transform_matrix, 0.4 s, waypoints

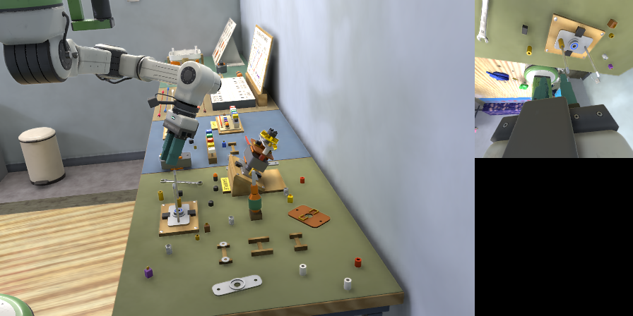R 568 94 149, -41 -20 -89, 45 -89 0, 26. Base. Camera 658 -991 608, 8 91 -40, 99 -11 -6
matrix: 0.797 0.446 -0.407 0.568 0.398 -0.895 -0.202 0.094 -0.454 0.000 -0.891 0.149; gripper: 0.026
base: 0.000 0.000 0.000

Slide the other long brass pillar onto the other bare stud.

matrix: 0.842 0.323 -0.432 0.531 0.290 -0.946 -0.143 0.147 -0.455 -0.005 -0.891 0.062
